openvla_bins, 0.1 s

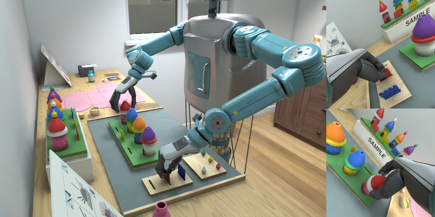R -168 -4 1116, -2 93 36, -83 19 -52, 60, tips 15 9 124, 21 84 126, 4 84 125. L 10 193 775, -20 83 52, 90 -5 43, 0, tips 15 -40 124, 22 -52 125, 4 -54 125. Base. Camera 520, -1 -93 -37

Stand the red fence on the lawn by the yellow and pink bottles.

128 128 128 128 128 128 160 128 128 128 128 128 128 128 128 128 127 120 125 128 128 128 0 128 128 128 128 128 128 128 128 128 128 128 128
